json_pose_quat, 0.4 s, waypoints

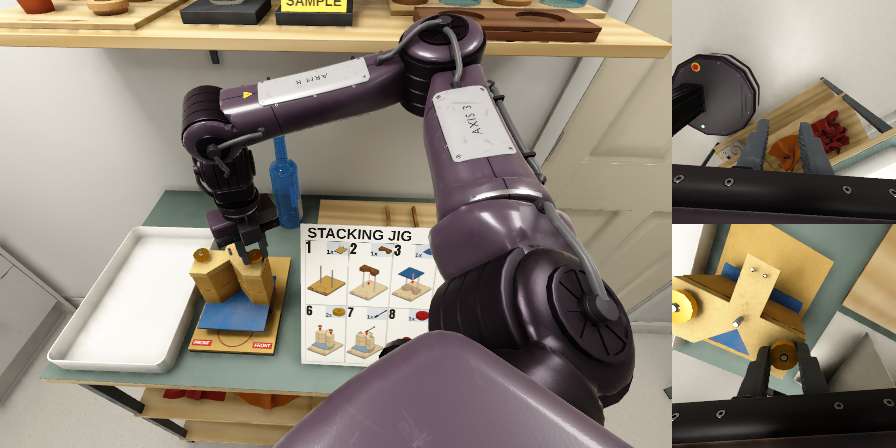R 474 -240 1038, 0 0 -100, -34 -94 0, 27. L 410 250 1032, 0 -1 -100, 100 0 0, 30. Base. Head -49 46. Camera 108 -61 1512, 45 -52 -72, -75 -66 0
{"right": {"position": [0.474, -0.240, 1.038], "rotation": [0.001, 0.985, -0.172, 0.000], "gripper": 0.027}, "left": {"position": [0.410, 0.250, 1.032], "rotation": [0.003, 0.707, 0.707, -0.001], "gripper": 0.030}, "base": [0.000, 0.000, 0.000], "head": [-0.855, 0.802]}

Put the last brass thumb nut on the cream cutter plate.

{"right": {"position": [0.475, -0.239, 1.037], "rotation": [0.001, 0.975, -0.223, 0.000], "gripper": 0.038}, "left": {"position": [0.410, 0.249, 1.032], "rotation": [-0.001, 0.707, 0.707, -0.004]}, "base": [0.000, 0.000, -0.001], "head": [-0.847, 0.802]}
